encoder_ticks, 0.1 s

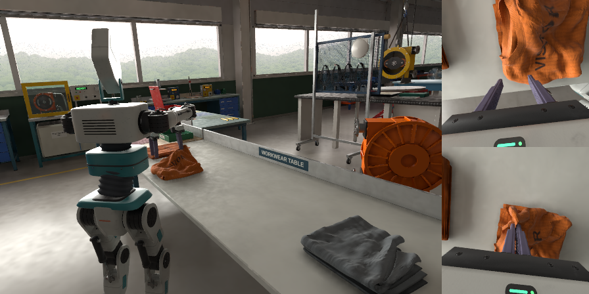R joints 91 11 -97 53 -92 84 -93, 614 -111 932, 8 -7 -99, -70 -71 -1, 3. L joints 93 14 -103 79 95 -79 20, 503 39 910, 0 0 -100, -70 -71 0, 70. Torso joints 388. Base. Camera -1158 -834 1417, 94 23 -25, 23 -97 -5
3080,2169,946,2654,1005,3007,994,3,3107,2203,882,2942,3131,1147,2272,70,388,0,0,2048

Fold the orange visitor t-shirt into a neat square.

3088,2188,948,2673,1010,3019,993,0,3112,2206,885,2946,3134,1142,2273,70,388,0,0,2048
